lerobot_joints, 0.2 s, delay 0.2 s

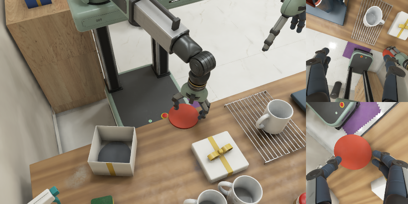R joints -18 80 168 -3 -85 -32, 579 -11 42, -7 -7 -100, 64 77 -10, 75, tips 0 -47 145, 12 45 147, -12 45 147. L joints 12 105 163 0 -105 94, 597 279 300, 0 0 -100, 27 -96 0, 126, tips 0 75 145, 12 -74 147, -12 -74 147. Torso joints 658. Camera 1085 -315 838, -59 19 -79, 36 93 -4
{"right_j1.pos": -18.3, "right_j2.pos": 79.6, "right_j3.pos": 167.5, "right_j4.pos": -2.9, "right_j5.pos": -84.8, "right_j6.pos": -31.6, "right_grip.pos": 59, "right_thumb_x.pos": 0.0, "right_thumb_y.pos": -46.7, "right_thumb_z.pos": 145.5, "right_index_x.pos": 11.5, "right_index_y.pos": 45.2, "right_index_z.pos": 146.7, "right_middle_x.pos": -11.5, "right_middle_y.pos": 44.8, "right_middle_z.pos": 146.6, "left_j1.pos": 11.6, "left_j2.pos": 105.2, "left_j3.pos": 163.1, "left_j4.pos": 0.1, "left_j5.pos": -105.2, "left_j6.pos": 94.2, "left_grip.pos": 100, "left_thumb_x.pos": 0.0, "left_thumb_y.pos": 75.1, "left_thumb_z.pos": 145.4, "left_index_x.pos": 11.5, "left_index_y.pos": -74.1, "left_index_z.pos": 146.5, "left_middle_x.pos": -11.5, "left_middle_y.pos": -74.1, "left_middle_z.pos": 146.5, "t1.pos": 657.6}

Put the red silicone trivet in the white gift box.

{"right_j1.pos": -15.1, "right_j2.pos": 79.0, "right_j3.pos": 123.4, "right_j4.pos": 2.0, "right_j5.pos": -77.1, "right_j6.pos": -37.5, "right_grip.pos": 36, "right_thumb_x.pos": 0.0, "right_thumb_y.pos": -29.9, "right_thumb_z.pos": 145.6, "right_index_x.pos": 11.5, "right_index_y.pos": 28.6, "right_index_z.pos": 146.8, "right_middle_x.pos": -11.5, "right_middle_y.pos": 28.9, "right_middle_z.pos": 146.7, "left_j1.pos": 11.6, "left_j2.pos": 105.2, "left_j3.pos": 163.0, "left_j4.pos": 0.1, "left_j5.pos": -105.2, "left_j6.pos": 94.2, "left_grip.pos": 100, "left_thumb_x.pos": 0.0, "left_thumb_y.pos": 75.2, "left_thumb_z.pos": 145.4, "left_index_x.pos": 11.5, "left_index_y.pos": -74.1, "left_index_z.pos": 146.5, "left_middle_x.pos": -11.5, "left_middle_y.pos": -74.1, "left_middle_z.pos": 146.5, "t1.pos": 657.6}
